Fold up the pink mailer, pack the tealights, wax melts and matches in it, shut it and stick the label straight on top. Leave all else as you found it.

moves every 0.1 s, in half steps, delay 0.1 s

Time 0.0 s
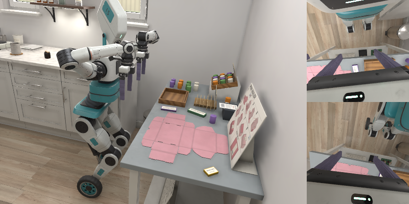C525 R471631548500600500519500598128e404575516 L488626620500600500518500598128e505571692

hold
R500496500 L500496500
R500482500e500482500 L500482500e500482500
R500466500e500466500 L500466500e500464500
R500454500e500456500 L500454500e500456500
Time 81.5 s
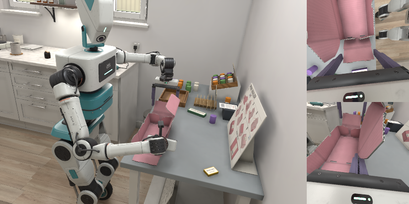C525 R528665492520549585597502476003e441648443 L527650557500600500403500523128e512597629

L501500502500504500500
L506498518498524493500
L511496536497546487460
L511494544496556483460
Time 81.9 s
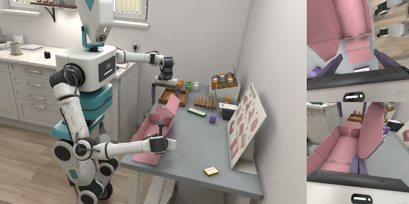C525 R528665492520549585597502476003e442648443 L528649560504600499406504535128e511596631

L510496542496558483460
L510500542496556483500
L510504542498556483460
L506512541498556483460
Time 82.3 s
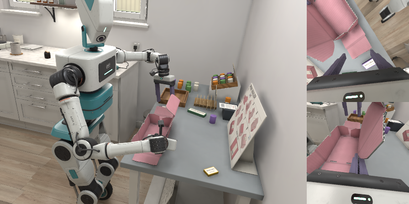C525 R528665492520549585597502476003e442648443 L530649569516598491432517571089e503596645

L507518539496558484460
L505522536496558484460
L504526534494556484460
L504538526489556487470
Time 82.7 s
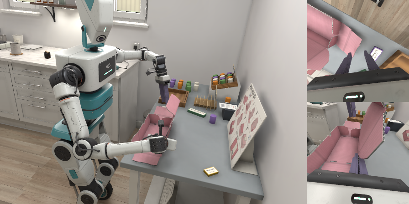C525 R528665492520549584597502476003e442648443 L531653578522595480471526592048e490597659

L502548517484558492500
L500560506480556497500
R500508500498500500500 L499562496475550500500
R498502500497500495500 L493530478476532496500
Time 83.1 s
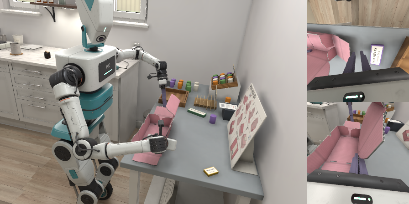C525 R528665492520550584597502476003e442648443 L531664580514590459512540591020e478597668

R496496499497500489500 L487488462479512493528
R496490501497500487500 L481464454477502492500
R496486501497500487500 L477458451475502494500
R495486503497500487500 L476458448475502494500
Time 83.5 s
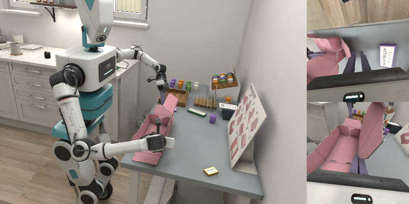C525 R528664492524550583597494476003e439649442 L528662572513580442523554581020e474598670

R496486501497500487500 L475462444475502494500
R496486501497500487500 L472466441475504494500
R495486503497500487500 L472474441477504494500
R495486503497500487500 L474486442479504493500
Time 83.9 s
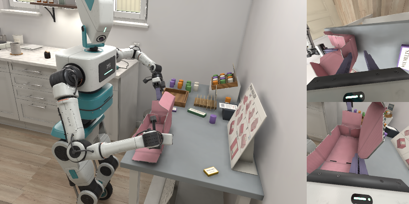C525 R526661493528550582596485476003e436650441 L523654560516568428528567569048e472597671

R493488502497500487500 L476496442486502490500
L482506448493502494500e526516486
R500498500 L487512453500500498500e537518476
L491518461513498497500
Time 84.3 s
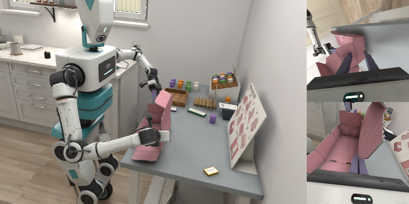C525 R525659493531549581595478477003e433651441 L518653547518561422532571563048e477601668

L494520466524494494500
R501500502500502498500 L499520473535490492500
R501500504 L501518480540488490500
R501500504 L503520486544488489500
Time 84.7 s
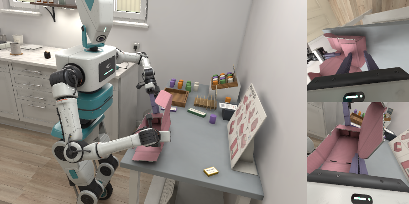C525 R525659492532549581595478477003e433650441 L517657541524573437532556577047e487605660

L506522493544488489500
L509524498544488489500e575502393
L510524502546488489500
L509520506546488489500
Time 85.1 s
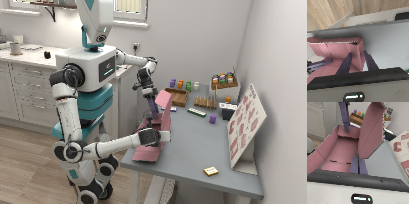C525 R525659493532549581595478476003e433651441 L518661540535587465528526592048e504608640

L506516508542488488460
L505508512527492492500
L504504516
L504502517
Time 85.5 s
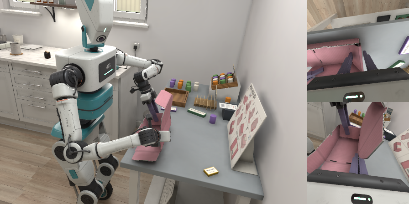C525 R525659493532549581594478476003e433651441 L519663541543590489523501597031e513607620

L503500511
L504502509
R501502496500500502500 L502504507506500501500
R507514496503500513500 L507510506509500513500
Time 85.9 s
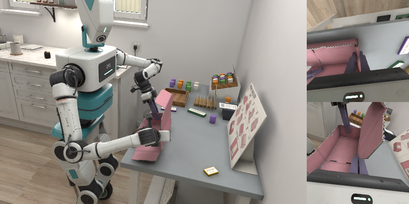C525 R525659493532549581595478476003e433651441 L519663543542590487523503597015e512607623

R512528493506500524500 L512516503513498524500
R514534493507500529500 L512518503513498530500
R512532493508500527500 L510520502512498528500
R507518496504500516500 L507520504508498517500
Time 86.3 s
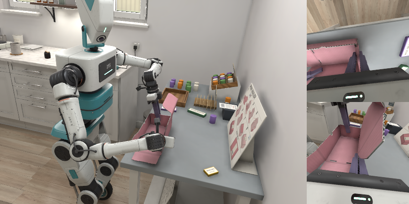C525 R528665493523550584597497476003e439649442 L521665542525597492523502597012e512606622

L503520505
L503526505503498503492
L503532505
L503538505
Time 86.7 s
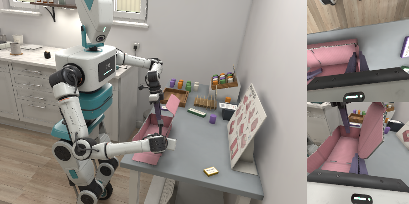C525 R528665493521550584597501475003e441648442 L522666542521598494523501597012e513606621

L503544505
L501548504
L500542502501498502497
hold
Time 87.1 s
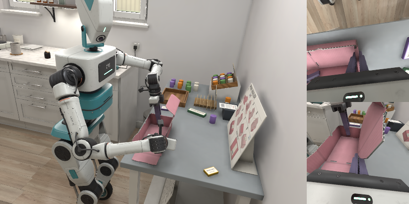C525 R528665493521550584597501476003e441648442 L522670543521598495523500597010e512607621

hold
hold
hold
hold
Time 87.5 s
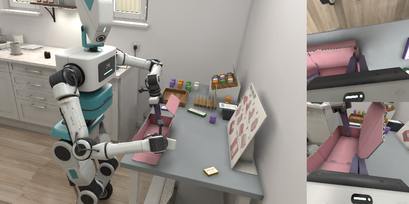C525 R528665493521550584597501476003e441648442 L522670543521598495524500597009e512608621

hold
L500522502
L500516502501498502495
L500506502
L500500502
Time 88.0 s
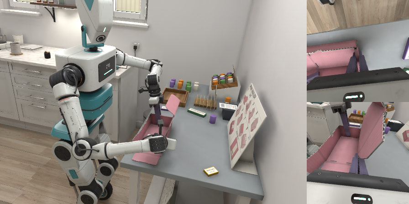C525 R528665493521550584597501476003e441648442 L522670543521598495523500597009e512608621

hold
hold
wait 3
R500500500500500500500
hold
